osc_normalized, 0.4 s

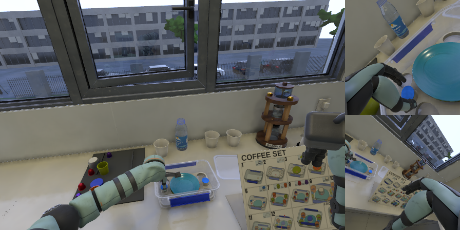R 363 -78 1212, 0 -1 -100, 100 0 0, 81, tips 13 -10 103, 18 89 104, 3 90 105. L 612 293 803, -1 -13 -99, -86 -50 7, 42, tips 12 -13 105, 18 -66 105, 4 -68 105. Base. Camera 154 36 1393, 83 36 -43, 38 -92 -5

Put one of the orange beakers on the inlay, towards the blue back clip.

[0.000, 0.000, 0.000, 0.000, 0.000, 0.000, -1.00, 0.000, 0.000, 0.000, 0.000, 0.000, 0.000, 0.000, 0.000, 0.000, -0.092, 0.151, 0.503, 0.041, -0.033, 0.014, -0.02, 0.000, 0.000, 0.000, 0.000, 0.000, 0.000, 0.000, 0.000, 0.000, 0.000, 0.000, 0.000]
